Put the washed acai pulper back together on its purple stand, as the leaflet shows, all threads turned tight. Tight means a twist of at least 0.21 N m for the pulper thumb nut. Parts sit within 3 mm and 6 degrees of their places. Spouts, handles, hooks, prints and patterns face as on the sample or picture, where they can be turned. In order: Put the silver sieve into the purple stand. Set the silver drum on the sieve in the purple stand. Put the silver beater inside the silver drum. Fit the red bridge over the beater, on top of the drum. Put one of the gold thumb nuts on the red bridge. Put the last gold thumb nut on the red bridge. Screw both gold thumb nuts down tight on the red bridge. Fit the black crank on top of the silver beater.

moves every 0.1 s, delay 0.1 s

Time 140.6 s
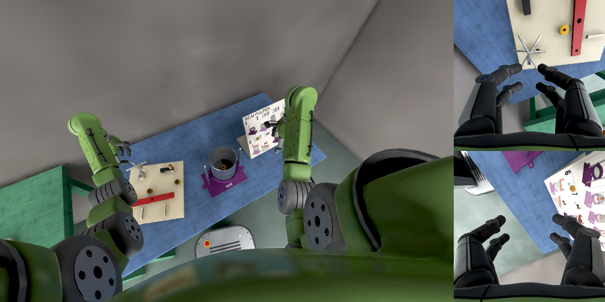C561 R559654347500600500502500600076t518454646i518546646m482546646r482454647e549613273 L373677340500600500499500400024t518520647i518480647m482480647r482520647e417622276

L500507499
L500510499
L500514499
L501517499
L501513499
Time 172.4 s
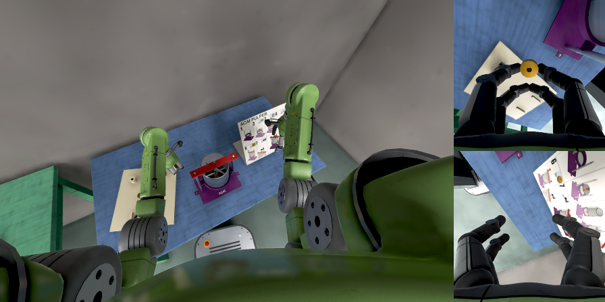C561 R559652347500600500502500600076t518454646i518546646m482546646r482454647e549612274 L443674333499600501573501432023t519519647i518480647m482494642r482506642e448620254

L547462526500509499500
L550464522500509499500
L554470516500509499500
L557474510500509500500
L558479499500509500500
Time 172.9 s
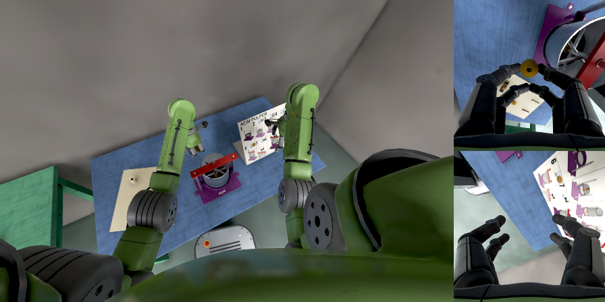C561 R559652347500600500502500600076t518454646i518546646m482546646r482454647e549612274 L469659342499600500562501421023t519519647i518480647m482494642r482506642e456608267

L558483490500509499500
L556491483500509499500
L552495480500509499500
L543498482500508499500
L532498487500506499500
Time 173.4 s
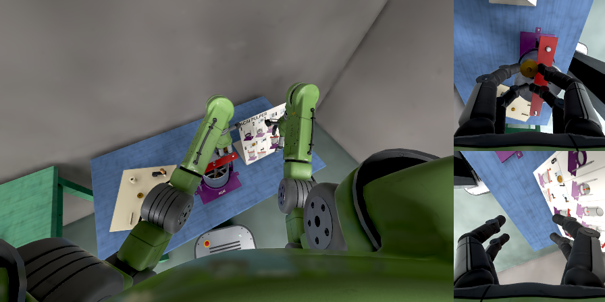C561 R559652347500600500502500600076t518454646i518546646m482546646r482454647e549612274 L500654334499600500547501412023t519519647i518480647m482494642r482506642e466604266

L518499492
L506499497500501499500
L501499499
hold
hold
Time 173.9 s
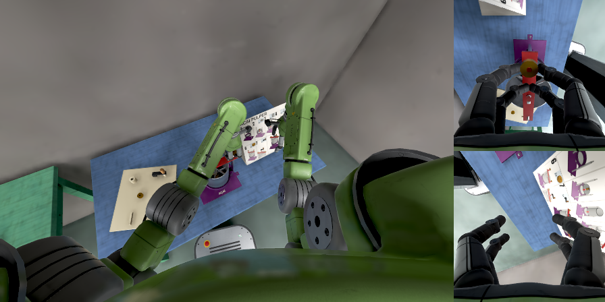C561 R559652347500600500502500600076t518454646i518546646m482546646r482454647e549612274 L504654333500600500545500411023t519519647i518480647m482494642r482506642e468604265

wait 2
L499500498
L498502498
L498503498
L499503498
L499504498
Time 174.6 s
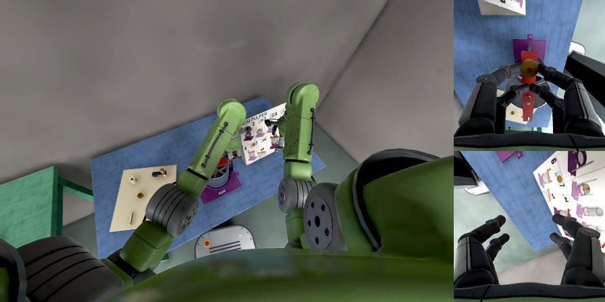C561 R559652347500600500502500600076t518454646i518546646m482546646r482454647e549612274 L503655332500600500545500411023t519519647i518480647m482494642r482506642e468604265

L499504498
L499504498
L499505499
L499505499
L499504499
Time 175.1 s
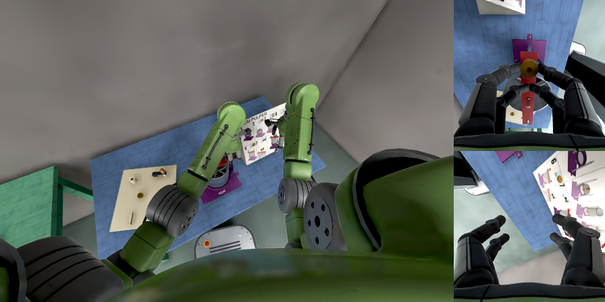C561 R559652347500600500502500600076t518454646i518546646m482546646r482454647e549612274 L503658332500600500545500411023t519519647i518480647m482494642r482506642e467606265

L499504498
hold
L499499499
hold
hold
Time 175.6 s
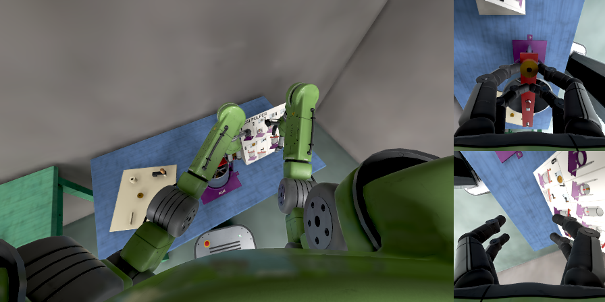C561 R559652347500600500502500600076t518454646i518546646m482546646r482454647e549612274 L503658333500600500545500411023t519519647i518480647m482494642r482506642e467606265

hold
Lt499485494i501523491
hold
Lt500488496i501518493m500505498r500495498
Lt500495498i500507498m500502499r500498499
Lt501500500i500499500m500499500r500501500
Lt500501500i500499500r500501500
Lt500502500i500499500m500498500r500502500
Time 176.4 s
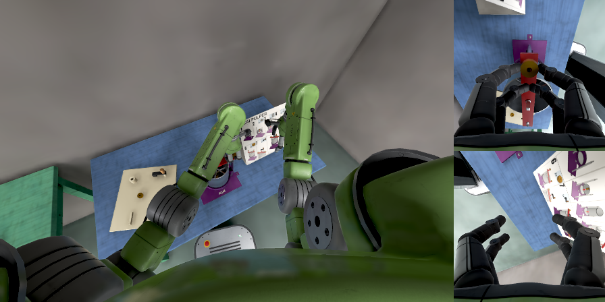C561 R559652347500600500502500600076t518454646i518546646m482546646r482454647e549612274 L503658333500600500545500411027t519521647i518478647m482493643r482508642e467606265

Lt500502500i500498500m500498500r500502500
Lt500505500i500495500m500493501r500507501
L499494498t500506500i500494500m500486503r500513503
L499487498t500499499i500500499m500489503r500510503
L498484499t500503500i500497500m500487503r500512503
L496485499i500498500m500491502r500509502
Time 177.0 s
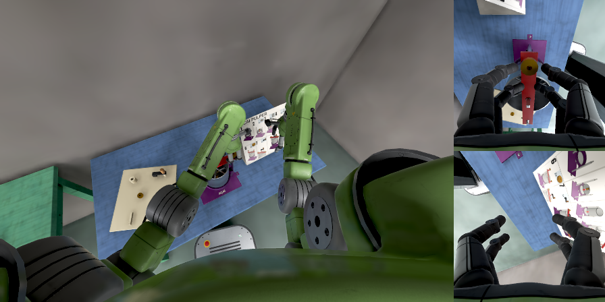C561 R559652347500600500502500600076t518454646i518546646m482546646r482454647e549612274 L503654332500600500545500411035t519525647i518474647m482479646r482521646e467604265

L486489498500499500500m500493501r500507501
L474495497500497500500e489503495
L460498497500495500500m500498500r500502500
L447499497500494500500
L440502496500494500500
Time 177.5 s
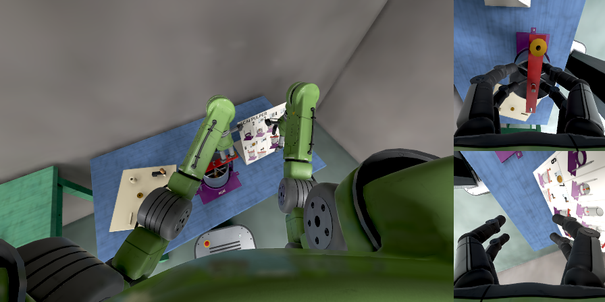C561 R559651347500600500502500600076t518454646i518546646m482546646r482454647e549612274 L486651332500600500551500414040t519528647i518472647m482472647r482528647e460604260

L439506495500493500500
L439512494500493501500
L439518493500493501500
L440523491499493501500
L441527489500493501500
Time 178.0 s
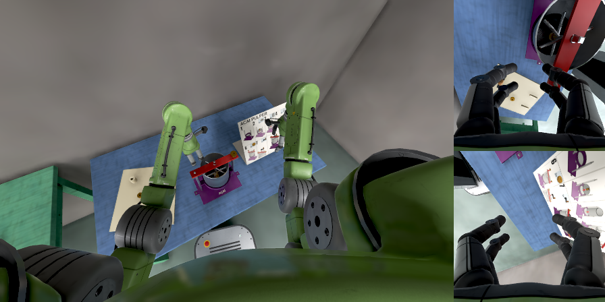C561 R559651347500600500502500600076t518454646i518546646m482546646r482454647e549612274 L457657329501600500561500421040t519528647i518472647m482472647r482528647e450609253

L443530487500493501500
L444533484500493501500
L446533483500493501500
L447534481500493501500
L448534480501494501500
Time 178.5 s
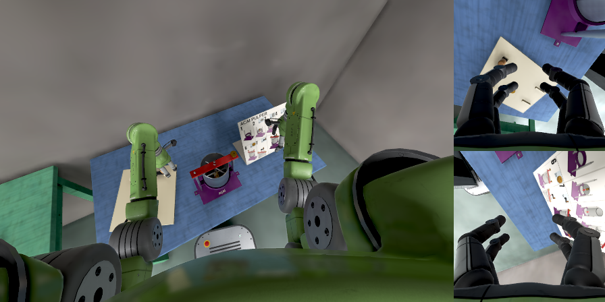C561 R559651347500600500502500600076t518454646i518546646m482546646r482454647e549612274 L426674322501600500571499429040t519528647i518472647m482472647r482528647e444617247

L449534478501494501500
L449534477500494501500
L449534476500493501500
L449534476500493501500
L451534477500494501500
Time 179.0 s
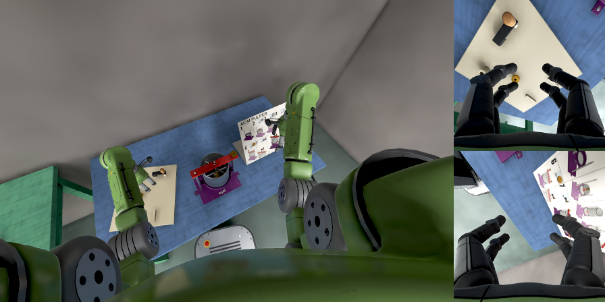C561 R559651347500600500502500600076t518454646i518546646m482546646r482454647e549612274 L398693310501600500579499439040t519528647i518472647m482472647r482528647e439624246

L458533480501495501500
L467529484501496501500
L480519491
L491509496500499502500
L498503499
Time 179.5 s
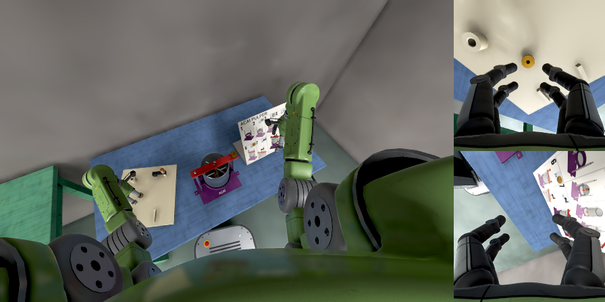C561 R559651347500600500502500600076t518454646i518546646m482546646r482454647e550612274 L381708302501600500583499445040t519528647i518472647m482472647r482528647e433628247

hold
hold
hold
L500500499
L500501499
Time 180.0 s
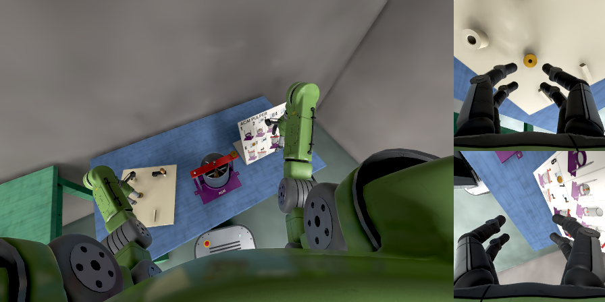C561 R559651347500600500502500600076t518454646i518546646m482546646r482454647e549612274 L380708302500600500584500445040t519528647i518472647m482472647r482528647e433628248

L501503499
L501505499
L501507498
L500510498
L500516499
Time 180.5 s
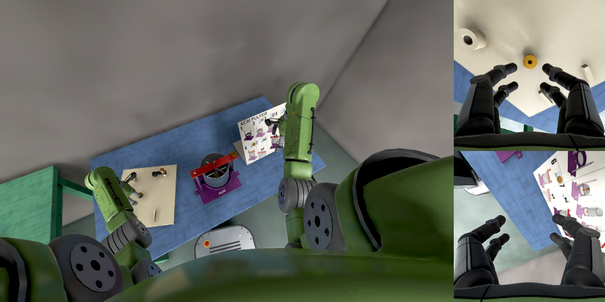C561 R559651347500600500502500600076t518454646i518546646m482546646r482454647e549612274 L380711301500600500584500445040t519528647i518472647m482472647r482528647e432629248

L501521499
L501516500
L500508500
L500502499
hold
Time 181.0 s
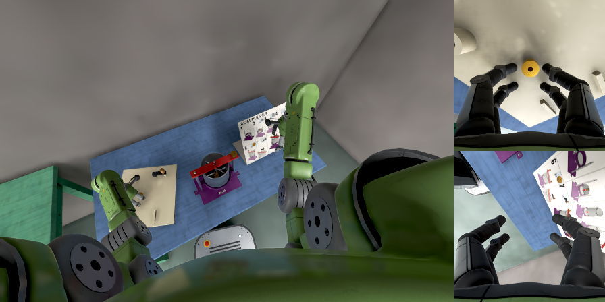C561 R559651347500600500502500600076t518454646i518546646m482546646r482454647e550612274 L380719301500600500583500445040t519528647i518472647m482472647r482528647e431630249

hold
hold
Lt500496500i500504500m500503500r500497500
Lt500491500i500509500m500509500r500492500
Lt500487500i500513500m500512500r500488500
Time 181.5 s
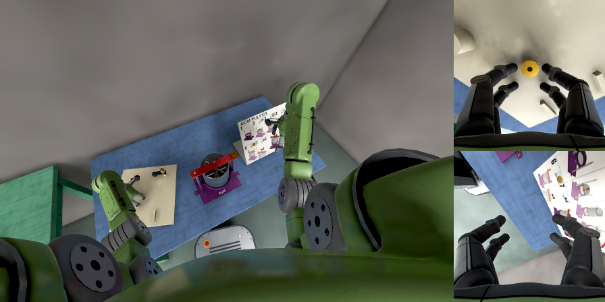C561 R559651347500600500502500600076t518454646i518546646m482546646r482454647e549612274 L380719301500600500584500445033t519524647i518475647m482475647r482525647e431630249

Lt500488500i500513500m500512500r500488500
Lt499498499i500503499m500501499r500498499
Lt499494496i500511495m500505497r500495497
Lt500489494i500518491m500511494r500489494
Lt500485494i500521491m500516493r500485494
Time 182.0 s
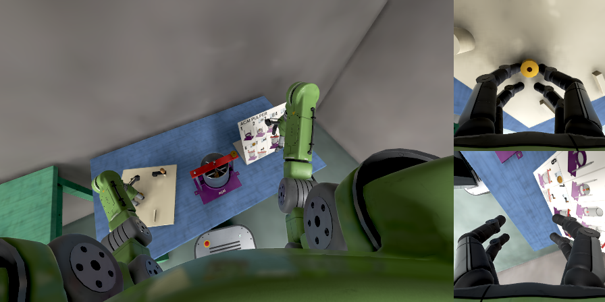C561 R559651347500600500502500600076t518454646i518546646m482546646r482454647e549612274 L380719301500600500584500445023t518520647i518481647m482487644r482513644e431630249

Lm500512495
Lt500484494i500520492
Lm500505498
hold
R500499499500499500500t500503500i500497500m500497500r500503500 L500498499
R498500499500494500500t500509500i500491500m500491500r500508500 L500492499
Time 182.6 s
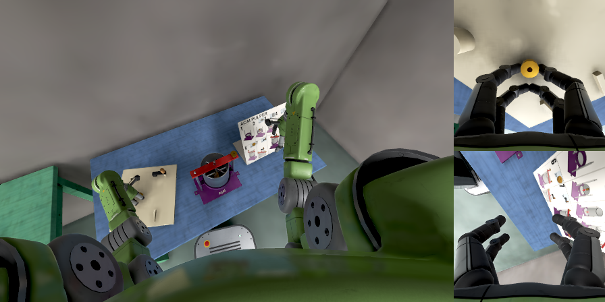C561 R559651347500600500501500600075t518454646i518545646m482545646r482455647e549612274 L380719301500600500584500445022t518519646i518481646m482494641r482506642e431630249

R496500500500487500500t500513500i500488500m500488500r500512500 L501483500
R493500500500476500500t500512500i500488500m500488500r500512500 L502472500500499500500
R489499501500466500500t500503500i500497500m500497500r500503500 L504464502
R486499501500458500500t500506499i500490498m500490498r500510498e497501503 L513461510500497500500
R485499502500455500500t500502500i500498500m500498500r500502500e496503503 L524461519500494500500e504493500
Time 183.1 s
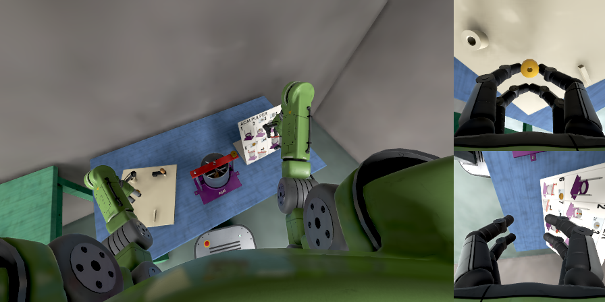C561 R554651348501600500452500588049t518467646i518532646m482532646r482467646e548611275 L383704303500600501585501447022t518519646i518481646m482494641r482506642e434626247

R484500503500453501500t500504500i500496500m500496500r500504500 L535461527499491499500
R484500503500453501500t500506499i500492499m500492499r500509499e496500503 L542463532499489499500
R484499502500453500500t500515496i500478494m500478494r500522494e496501503 L547464533500488500500e504491507
R485499501500453500500t500501500i500498500m500498500r500503500 L551464530500488499500i499520492
R484500500500453501500t500495502i500507502m500507502r500493502 L554465521500488499500i499520492
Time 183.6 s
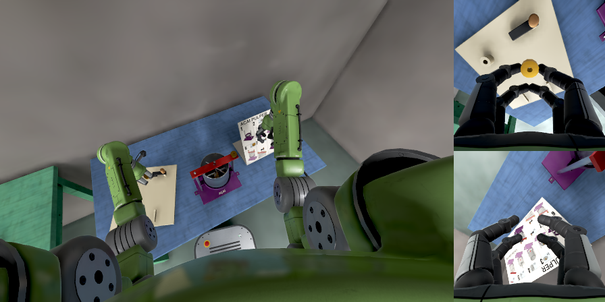C561 R545651350500600500402501518021t518479644i518516643m482516643r482484643e546610276 L406684319499600500594501465022t518519646i518481646m482494641r482506642e440621250

R484499499500453501500e496502502 L557464513500488499500i499520492
R484499498500453500500e496506502 L559465502500488499500i498520492e507489499
R484499497501453500500e496503500 L559465495500488499500i498520492e514493488
R484500496500452501500e496501499 L559466487500488499500i498520492e513496485
R484499495500452501500e496501499 L558466482500487499500i498520492e511497485
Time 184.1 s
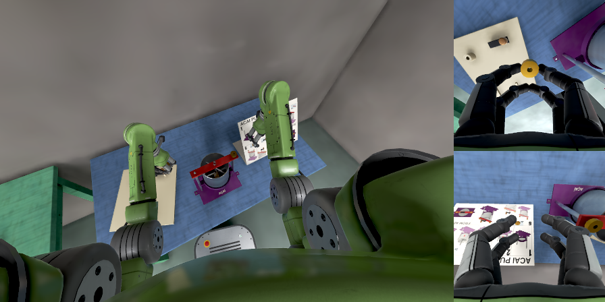C561 R535651349500600500431500428040t518472647i518528646m482528646r482472647e543611276 L440663319499600500599501489022t518519646i518481646m482494641r482506642e447616245

R484500494500453500500e496502498 L558471479500487499500i498520492e509497486
R485499493500453500500e496502497 L557476479499488499500i498520492e507496488
R486500492500453500500e497502496 L548484481499490498500i498520492e505495491
R485500492500452500500e497502495 L538491485499492498500i498520492e503496494
R485499491500452500500e497502495 L523497491499495499500i498520492
